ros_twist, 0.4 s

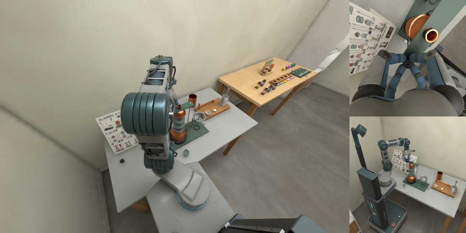R 433 -79 360, 0 0 -100, -98 20 0, 21, tips 0 -20 156, 21 0 156, 0 21 156, -20 0 156. Base. Camera 7 123 837, 57 -34 -75, -51 -86 0

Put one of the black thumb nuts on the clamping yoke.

twist: {linear: {x: 0.000, y: 0.000, z: 0.000}, angular: {x: 0.00, y: 0.00, z: 0.00}}
gripper: {position: 0.036}
thumb: {thumb_x: 0.000, thumb_y: -0.050, thumb_z: 0.014}
index: {index_x: 0.076, index_y: 0.000, index_z: 0.029}
middle: {middle_x: 0.000, middle_y: 0.076, middle_z: 0.029}
ring: {ring_x: -0.073, ring_y: 0.000, ring_z: 0.029}
cmd_vel: {linear: {x: 0.000, y: 0.000}, angular: {z: 0.000}}
